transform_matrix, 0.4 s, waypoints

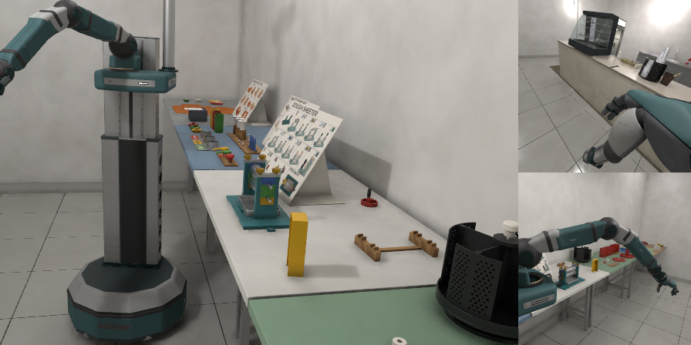R 794 -257 1065, 37 28 -89, 60 -80 0, 70, tips 15 4 124, 21 89 125, 4 89 125. Base. Camera 2196 541 1389, -96 3 -26, 1 100 6
matrix: 0.711 0.596 0.373 0.794 0.528 -0.803 0.277 -0.257 0.465 -0.001 -0.886 1.065; gripper: 0.070; thumb: 0.015 0.004 0.124; index: 0.021 0.089 0.125; middle: 0.004 0.089 0.125
base: 0.000 0.000 0.000

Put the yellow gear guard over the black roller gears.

matrix: 0.712 0.595 0.371 0.795 0.528 -0.803 0.275 -0.257 0.462 0.000 -0.887 1.064; index: 0.021 0.090 0.125
base: 0.037 0.001 0.078
